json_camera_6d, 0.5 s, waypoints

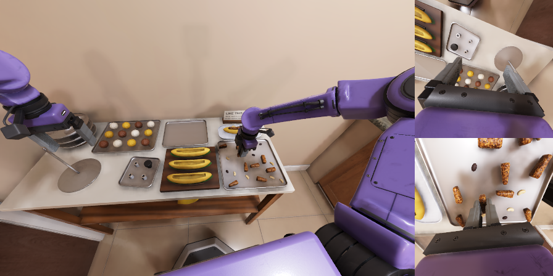R 162 68 652, 0 67 75, 20 73 -65, 14. L -407 16 423, 0 67 74, -98 16 -15, 94. Base. Camera 591, 0 -67 -75
{"right": {"position": [0.162, 0.068, 0.652], "rotation": [0.979, -0.150, 0.138, 0.204, 0.731, -0.651], "gripper": 0.014}, "left": {"position": [-0.407, 0.016, 0.423], "rotation": [0.220, 0.726, -0.651, -0.975, 0.164, -0.147], "gripper": 0.094}, "base": [0.000, 0.000, 0.000]}

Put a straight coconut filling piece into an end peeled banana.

{"right": {"position": [0.044, 0.087, 0.588], "rotation": [0.991, -0.099, 0.093, 0.136, 0.737, -0.662], "gripper": 0.013}, "left": {"position": [-0.407, 0.017, 0.423], "rotation": [0.220, 0.727, -0.651, -0.976, 0.164, -0.146], "gripper": 0.094}, "base": [0.000, 0.000, 0.000]}
